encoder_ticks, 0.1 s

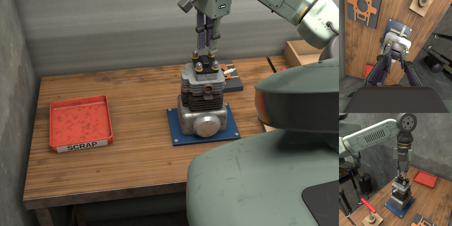R joints 52 123 -73 79 -59 110 -67, 719 -35 272, 0 -1 -100, -97 -25 0, 21. Torso joints 605. Base. Camera -133 288 846, 73 -19 -66, -26 -97 -2
2637,3445,1214,2945,1373,3300,1284,21,605,0,0,2048

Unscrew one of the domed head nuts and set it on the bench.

2646,3442,1222,2953,1376,3299,1476,21,606,0,0,2048
